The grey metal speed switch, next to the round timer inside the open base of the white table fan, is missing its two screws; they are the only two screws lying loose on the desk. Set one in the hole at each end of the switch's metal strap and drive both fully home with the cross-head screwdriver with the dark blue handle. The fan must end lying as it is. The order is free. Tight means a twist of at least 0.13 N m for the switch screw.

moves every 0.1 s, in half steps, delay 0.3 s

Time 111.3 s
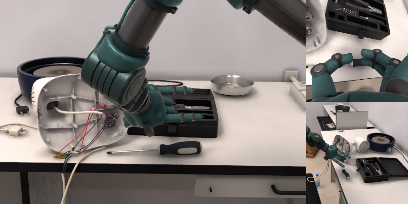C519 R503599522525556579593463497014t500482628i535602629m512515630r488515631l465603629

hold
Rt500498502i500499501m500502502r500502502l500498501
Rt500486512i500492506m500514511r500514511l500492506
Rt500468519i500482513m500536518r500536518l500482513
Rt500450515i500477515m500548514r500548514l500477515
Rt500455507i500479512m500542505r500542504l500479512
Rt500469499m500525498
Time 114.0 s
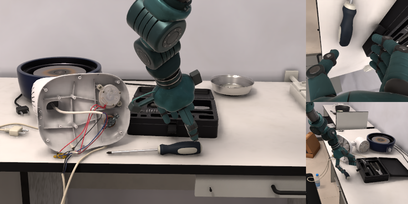C519 R520603524528586542447477582065t500453645i535536647m512537647r488537647l465537647

R499500498458406478500t500502500i500499500m500499500r500499500l500499500
R497500497460404481500t500505500
R497498497463404483500
R496498499466404488500t500501500l500499500
R496498501469402491500t500504499i500498500m500498500r500498500l500498500
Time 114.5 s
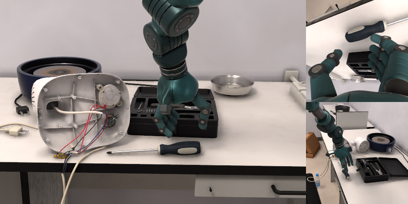C519 R519603523521594526403517515057t500459645i535534647m512534647r488534647l465534647

R496496501469400493500t500502500i500500499m500501500r500500499l500501500
R496494501472400496500m500501500r500501500l500501500
R498494501475402499500t500501500i500501500m500501500r500501500
R498494499477404502500
R498494501481412503500
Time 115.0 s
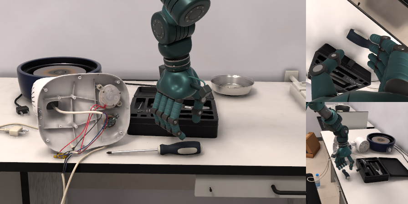C519 R518602522512599511438516423052t500463645i535533646m512534647r488533646l465534647

R498494501484428504500
R499496502489446503500
R500498500495472503500
hold
R500500500500500500500
